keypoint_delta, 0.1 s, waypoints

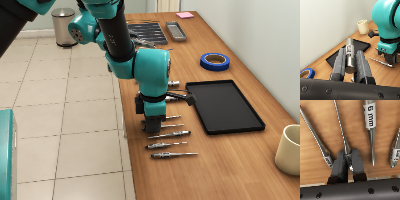R 12 533 650, 0 100 0, 16 0 -99, 12. L -47 356 833, 86 0 -51, -44 50 -74, 18. Camera 545, 0 56 83, 100 -1 0

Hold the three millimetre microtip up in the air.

R500502500502500489498500512 L500500500504496507496504494
